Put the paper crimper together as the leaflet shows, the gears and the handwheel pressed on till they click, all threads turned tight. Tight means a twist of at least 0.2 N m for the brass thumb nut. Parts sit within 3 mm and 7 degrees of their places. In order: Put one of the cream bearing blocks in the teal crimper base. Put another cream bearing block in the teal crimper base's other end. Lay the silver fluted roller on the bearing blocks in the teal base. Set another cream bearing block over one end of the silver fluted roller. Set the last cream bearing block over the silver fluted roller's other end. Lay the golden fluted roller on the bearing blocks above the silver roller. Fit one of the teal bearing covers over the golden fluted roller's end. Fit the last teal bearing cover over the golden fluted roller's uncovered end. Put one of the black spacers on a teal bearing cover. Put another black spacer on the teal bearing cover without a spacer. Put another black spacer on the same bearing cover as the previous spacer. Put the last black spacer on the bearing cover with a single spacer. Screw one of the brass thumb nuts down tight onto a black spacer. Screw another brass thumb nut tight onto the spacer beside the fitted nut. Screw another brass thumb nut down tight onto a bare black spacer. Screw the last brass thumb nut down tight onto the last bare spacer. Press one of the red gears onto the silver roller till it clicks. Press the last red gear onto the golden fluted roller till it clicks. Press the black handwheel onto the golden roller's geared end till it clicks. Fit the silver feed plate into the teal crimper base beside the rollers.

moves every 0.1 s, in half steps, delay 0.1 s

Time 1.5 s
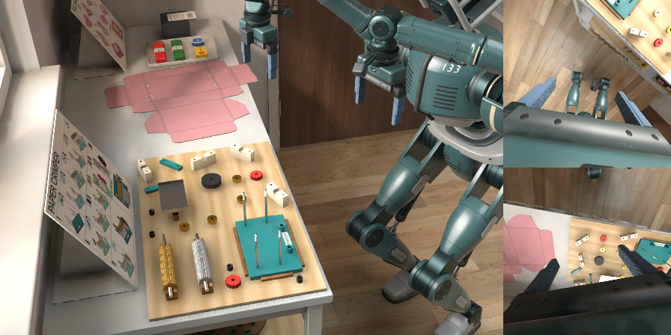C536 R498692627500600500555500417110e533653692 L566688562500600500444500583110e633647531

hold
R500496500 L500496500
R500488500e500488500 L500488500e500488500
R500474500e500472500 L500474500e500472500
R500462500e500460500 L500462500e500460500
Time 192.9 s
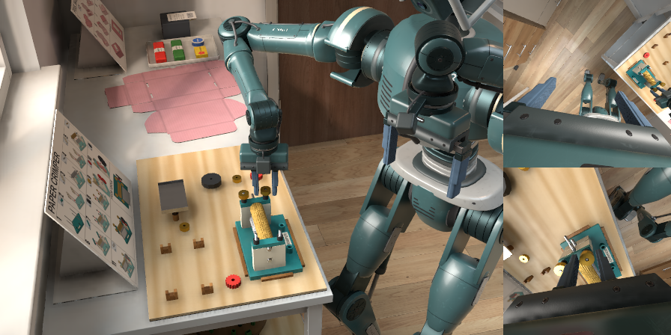C536 R500736550500600499600500496032e485665623 L561648446500600500434500575110e632615437

hold
R500500500500500500481
R500500500500508500500
R498500500500546500500
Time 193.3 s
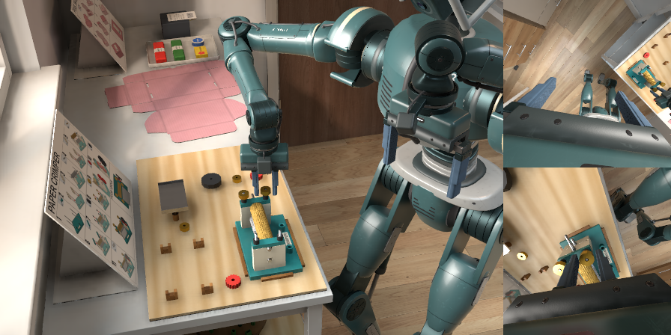C536 R500736550500600499600500499029e485665623 L561648446500600500434500575110e632615437

R500500500500588500500
R500500500500610500500
R500500500500612500500e500502498
R500500500500614500500
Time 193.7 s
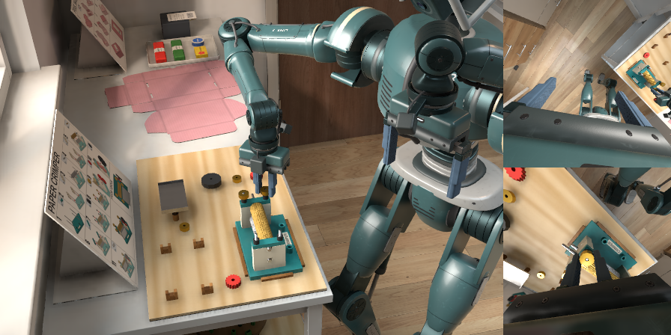C536 R500736550500600499591500458024e485666623 L561648446500600500434500575110e632615437

R500500500500614500500
R500500502500614500500
R500502502500612500500e500502498
R500502502500612500500
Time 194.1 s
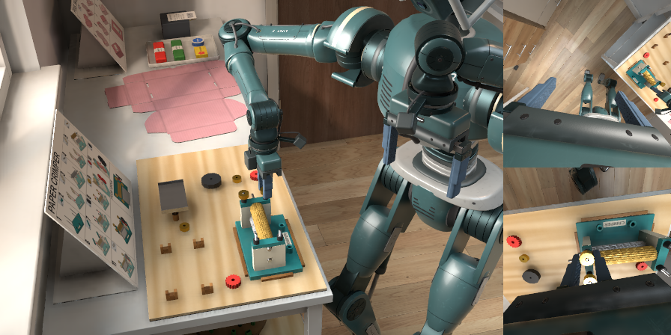C536 R500736551499600500521500402024e486667623 L561648446500600500434500575110e632615437

R502502500500612500500
R502502500500614498500
R502502500500614498500
R502502500500612500500e500502498
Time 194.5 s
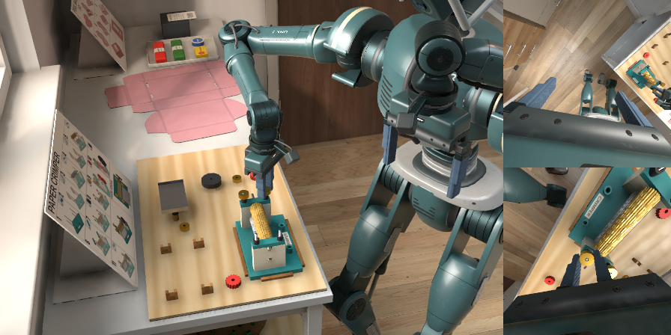C536 R500736551499600501451500413024e486668623 L561648446500600500434500575110e632615437

R502502500500612500500
R502502500500614500500
R502502500500614500500
R502502500500614500500
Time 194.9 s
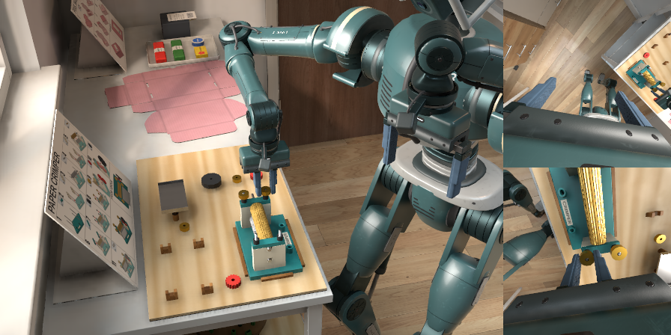C536 R500736551500600501401500487024e486669623 L561648446500600500434500575110e632615437

R502502500500612500500e500500500
R502502498500612500500
R502502498500612500500
R502502498500612500500
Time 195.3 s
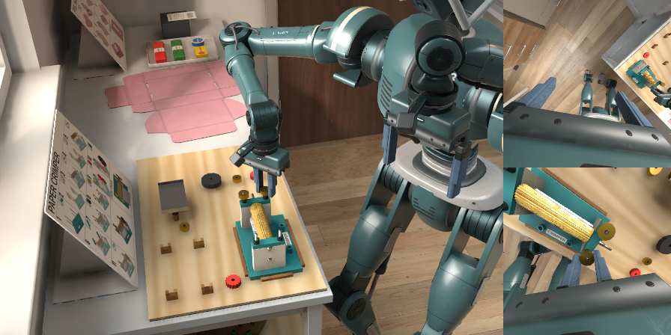C536 R500736551501600501423500564024e486669623 L561648446500600500434500575110e632615437

R502502498500614500500
R502502498500614500500
R502500498500614500500e500502500
R502500498500612500500
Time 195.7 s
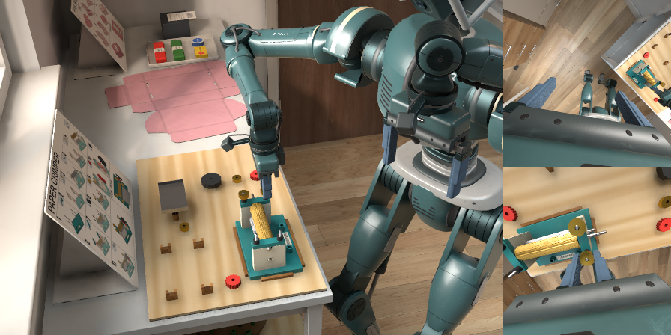C536 R500736551501600501494500600024e486671624 L561648446500600500434500575110e632615437

R500500498500612500500
R500500498500614500500
R500500498500606500500
R500500498500568500500e498496500
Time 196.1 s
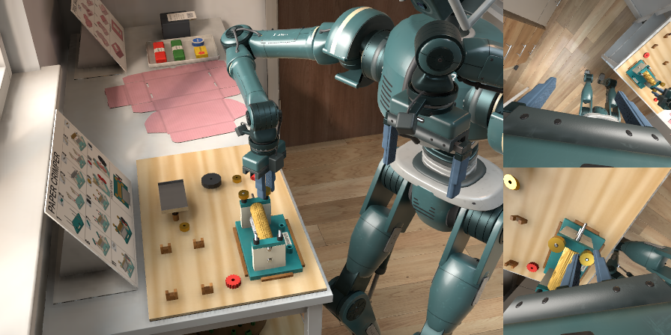C536 R500736550501600500569500572024e487672624 L561648446500600500434500575110e632615437

R500500500500526500500
hold
hold
R502500500500500500510
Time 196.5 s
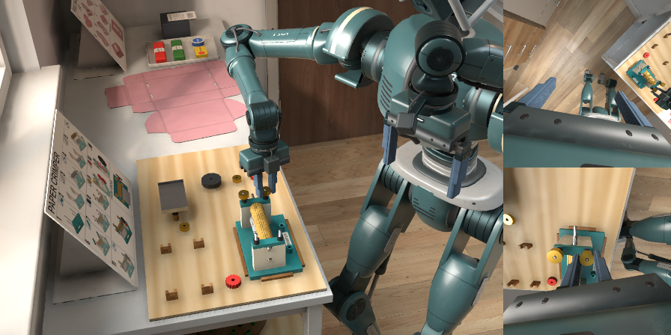C536 R500736550501600500588500548024e487671624 L561648446500600500434500575110e632615437

R500500500500500500508
hold
hold
R500500500500492500500
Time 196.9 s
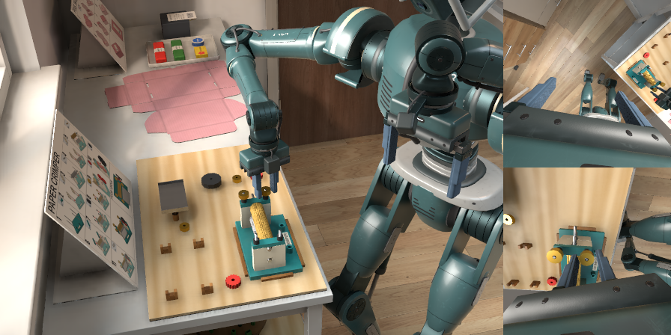C536 R500736550501600500588500548032e487671624 L561648446500600500434500575110e632615437

R500500500500454500500
R502500500500414500500
R502500500500392500500
R500500500500388500500
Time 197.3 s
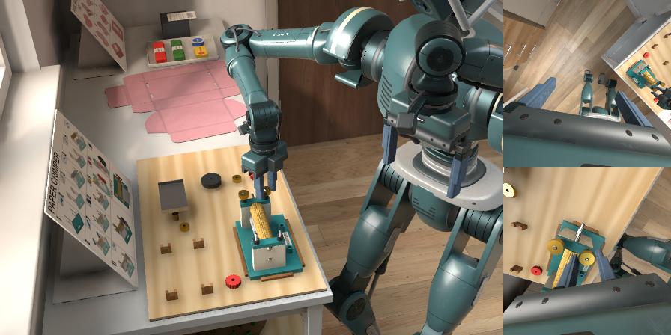C536 R500736550501600500568500573032e487671624 L561648446500600500434500575110e632615437

R500500502500388500500
R500500502500386500500
R500500502498386500500e500492498
R500500500498388500500
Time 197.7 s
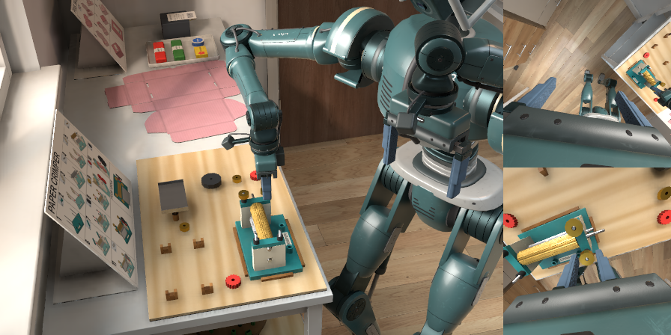C536 R501736551501600501482500598032e486671623 L561648446500600500434500575110e632615437

R500500500500388500500
R500500502500386502500
R498500502500386500500
R498500500500388500500e498492496
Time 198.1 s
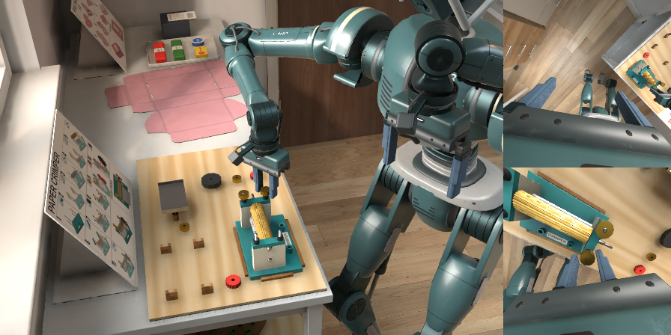C536 R500736551500600501416500554032e486670623 L561648446500600500434500575110e632615437

R498500500500386500500
R498500500500386500500
R500500500500386500500
R500500500500386500500
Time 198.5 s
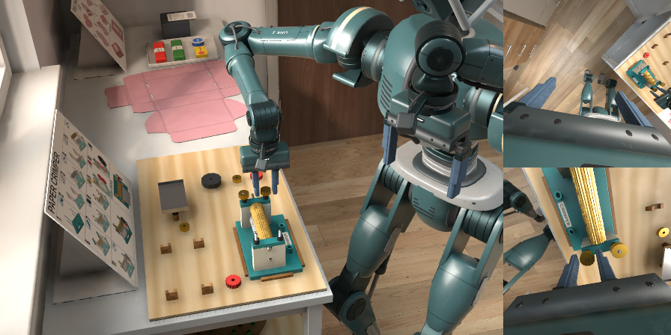C536 R500736551500600501403500476032e486669623 L561648446500600500434500575110e632615437

R500500500500386500500e498490496
R498500500500388500500
R498500498500388500500
R500500498500388500500
